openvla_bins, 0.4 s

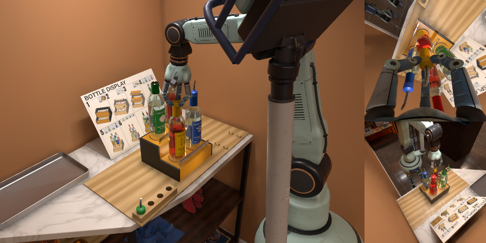R -19 -72 1083, -5 84 55, -78 -38 50, 23, tips 0 -18 145, 18 10 146, -18 11 146. Base. Camera 806, -1 -86 -51

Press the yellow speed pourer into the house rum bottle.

128 126 126 128 128 128 42 128 128 128 128 128 128 128 128 128 128 128 128
